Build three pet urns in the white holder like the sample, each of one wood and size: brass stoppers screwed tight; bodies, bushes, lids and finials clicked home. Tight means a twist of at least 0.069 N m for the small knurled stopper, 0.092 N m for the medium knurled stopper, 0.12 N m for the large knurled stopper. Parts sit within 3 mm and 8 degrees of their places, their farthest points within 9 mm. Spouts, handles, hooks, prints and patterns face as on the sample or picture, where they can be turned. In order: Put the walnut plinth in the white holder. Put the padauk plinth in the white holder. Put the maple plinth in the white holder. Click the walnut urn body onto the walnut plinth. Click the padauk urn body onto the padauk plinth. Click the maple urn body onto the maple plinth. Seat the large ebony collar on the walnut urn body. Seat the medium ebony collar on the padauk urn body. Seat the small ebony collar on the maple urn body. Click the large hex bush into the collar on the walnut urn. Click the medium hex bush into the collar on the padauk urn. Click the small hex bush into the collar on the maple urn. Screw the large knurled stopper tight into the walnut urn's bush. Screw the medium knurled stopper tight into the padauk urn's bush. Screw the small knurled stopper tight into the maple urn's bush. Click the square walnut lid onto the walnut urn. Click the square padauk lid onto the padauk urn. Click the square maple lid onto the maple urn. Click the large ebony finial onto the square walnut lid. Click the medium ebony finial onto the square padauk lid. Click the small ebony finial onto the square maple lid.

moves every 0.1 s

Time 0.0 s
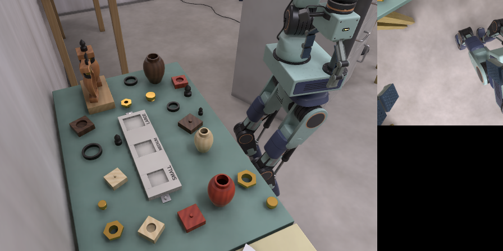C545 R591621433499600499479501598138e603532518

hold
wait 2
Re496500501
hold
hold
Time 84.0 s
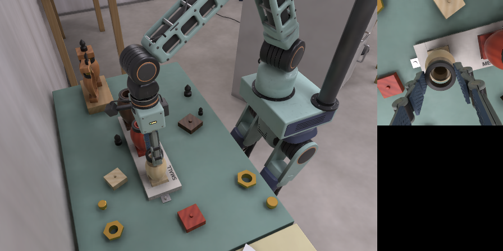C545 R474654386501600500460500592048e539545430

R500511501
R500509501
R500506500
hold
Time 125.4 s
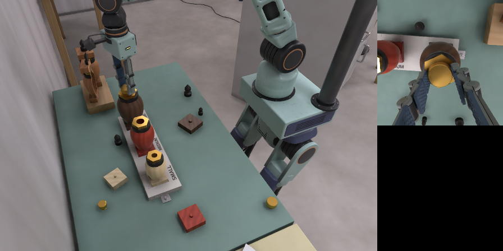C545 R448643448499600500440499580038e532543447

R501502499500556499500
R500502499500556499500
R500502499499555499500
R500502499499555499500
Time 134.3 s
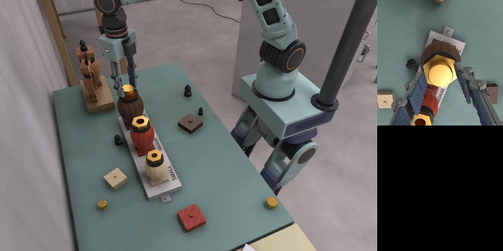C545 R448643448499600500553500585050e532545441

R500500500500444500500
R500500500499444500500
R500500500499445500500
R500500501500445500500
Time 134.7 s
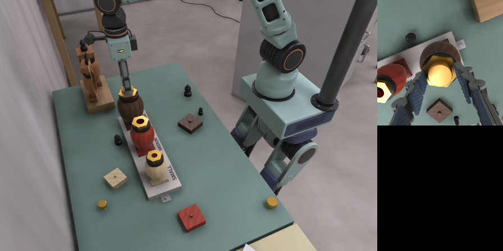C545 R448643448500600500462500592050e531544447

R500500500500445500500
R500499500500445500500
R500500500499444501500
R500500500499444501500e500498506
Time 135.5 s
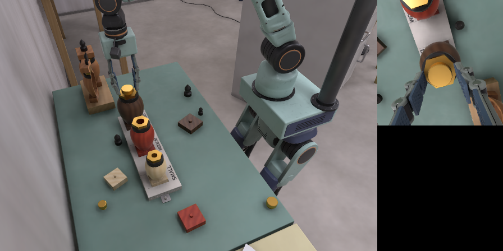C545 R448643448500600500411500455048e531543454

R500500500500479500500
R500500500500511500500
R500500500500540500500
R500500500500554500495
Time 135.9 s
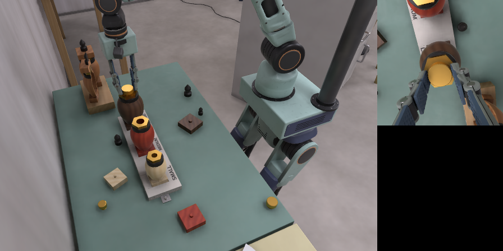C545 R448643448500600500407500464038e531543454

R500500500500556500500
R500500499500555500500
R500500499501555500500
R500500500501555500500
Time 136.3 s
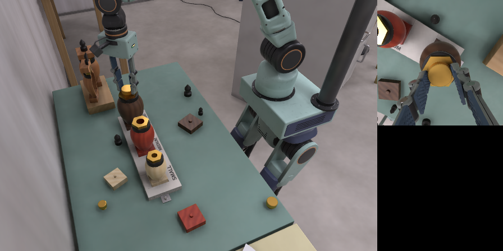C545 R449643448500600500411500545038e531543450

R500500500500556500500e501502487
R500500500500556500500
R500500499501556500500
R500500500500555499500
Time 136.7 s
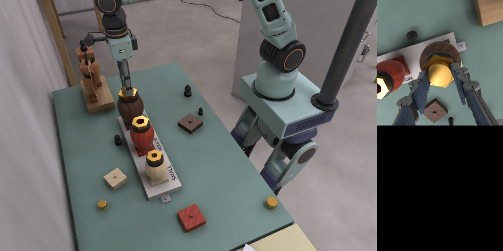C545 R449644448500600500474500596038e532544445

R500500500500555499500
R499500500500555500500
R500500500501555500500
R500500500501556499500
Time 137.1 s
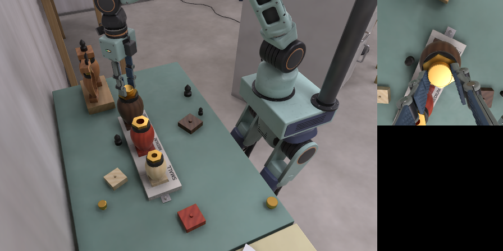C545 R449644448500600500554500584038e532545441

R500500500500555499500e499506484
R500500500500555499500
R500500500501555499500
R500500500501556499500
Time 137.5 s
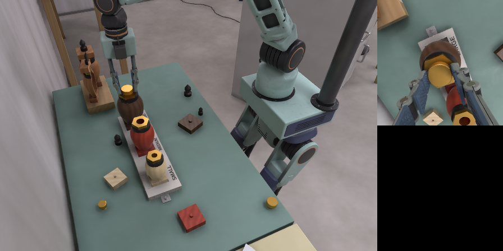C545 R448644448500600499599501517038e531548434

R501500500501555499500
R501500500500555499500
R500500500500551499500
R500500499500531499500
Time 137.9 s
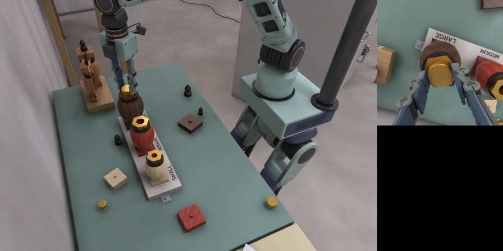C545 R448644448499600500585501447038e531551428

R500500499500511499500
hold
hold
R501500500499498500511
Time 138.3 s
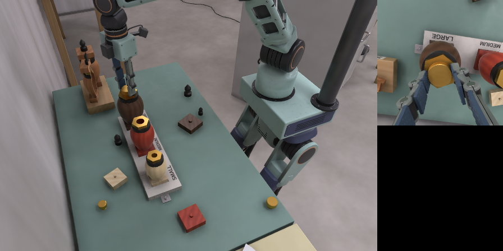C545 R448644448499600501574501432038e531551427

R501500500499493500500
R500500500499474499500
R499500500500455499500e499495511
R500500501500447500500
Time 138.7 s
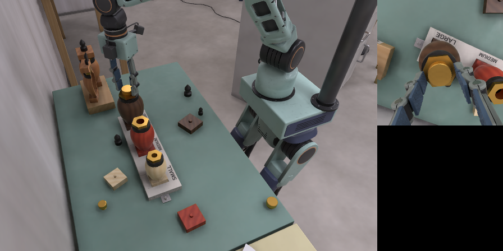C545 R448644448500600500593500464049e531550430

R501500500500444501500
R500500501499444501500
R500499500499445500500
R499499500500444500500
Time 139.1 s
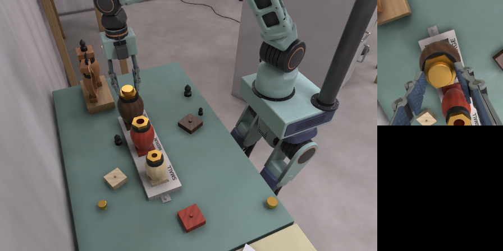C545 R449644448500600500589500545049e531546437

R500500500500445500500
R500500500500446500500
R500500501499446500500e501498509
R500500500499445500500
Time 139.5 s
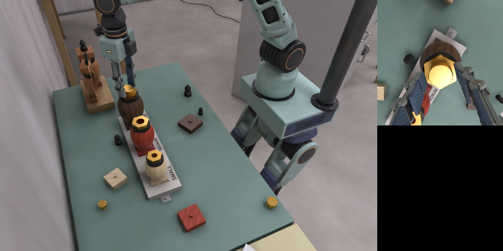C545 R448644448500600500528500596049e531545442

R501500500500444501500
R500500500500444501500
R500500500500445500500
R499500500500445500500
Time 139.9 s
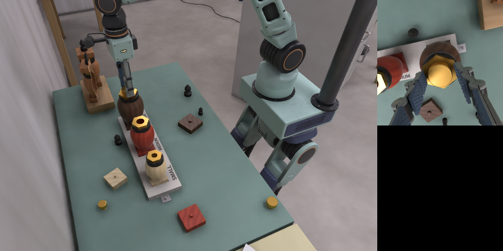C545 R448644448500600500447500585049e531544447

R500500500499444500500
R501500500499444500500
R500500501500445500500
R500500500500445500500
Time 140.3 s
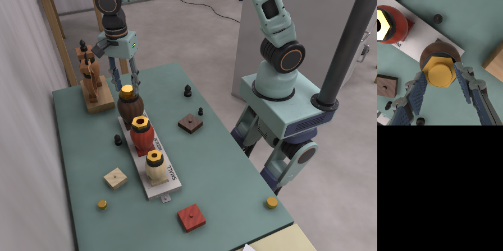C545 R448644448500600500402500518049e531543452

R500500500499444500500
R500500500499445501500
R500500501500447501485
R501500500500459500500e500499503
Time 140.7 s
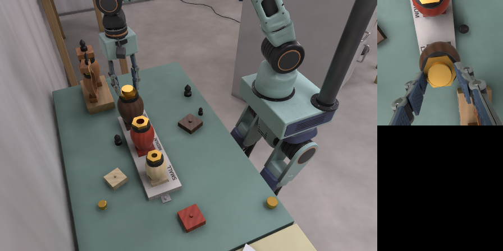C545 R448644448500600500420500440048e531543456

R500500500500479500500
R500500499500511500500
R500500500500540500500
R500500500500554500500
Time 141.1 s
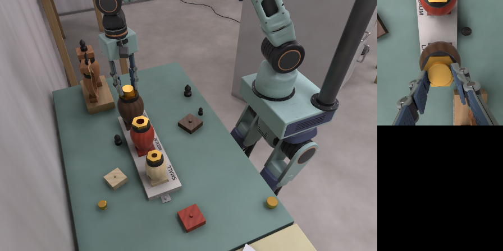C545 R448644448500600500414500448038e531543455

R500500499500555500500
R500500499500556500500
R500500500500556500500
R500500500500555500500
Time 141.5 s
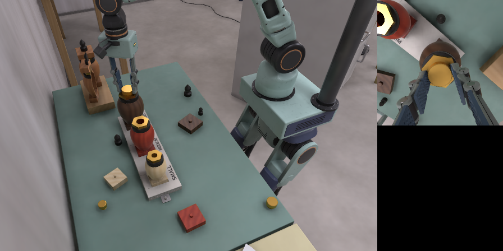C545 R449644448500600500404500529038e531543451

R500500500500555499500
R500500499501556499500e500503486
R500500499501555499500
R500500499500556500500
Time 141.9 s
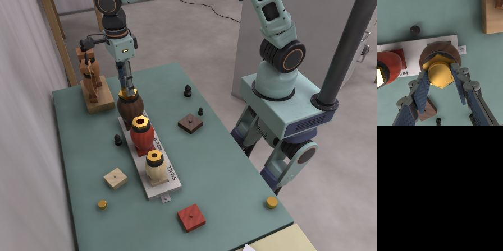C545 R449644448500600500448500586038e531544446

R499500500500555500500
R499500500500556500500
R500501500500555500500
R500501500500555500500
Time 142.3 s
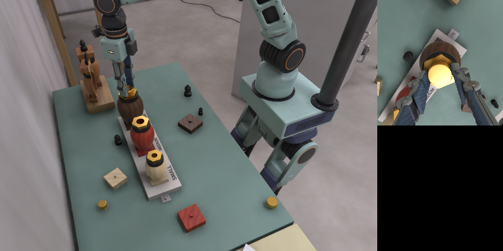C545 R449644448500600500539500592038e532545442

R500500500500555500500e499505485
R499500500500556499500
R500500500500555499500
R500500500500556499500
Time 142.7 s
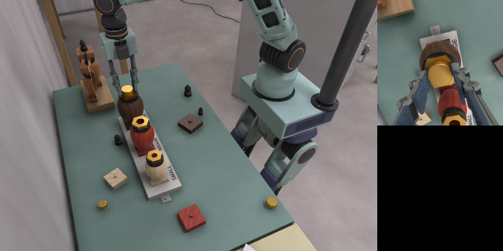C545 R448644448500600499594500533038e531547436

R500501500501555499500
R500501500501555499500
R501501500501551499500e498509482
R501500500500532499500
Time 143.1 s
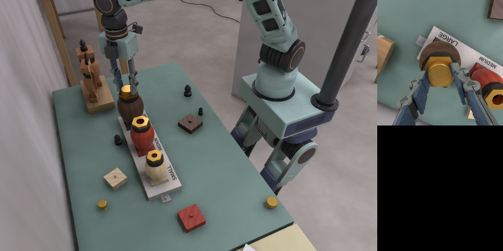C545 R448644448499600500593501464038e531550429

R500500499500512499500
hold
hold
R501500500499510500504
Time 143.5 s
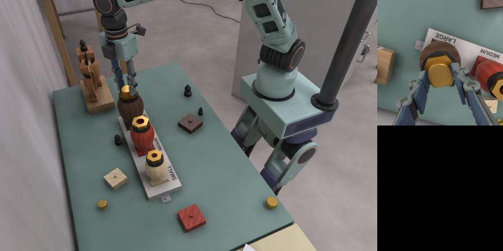C545 R448644448499600501584501446038e531551428

R501500500499518500500
R500500499499514499500
R500500499
hold
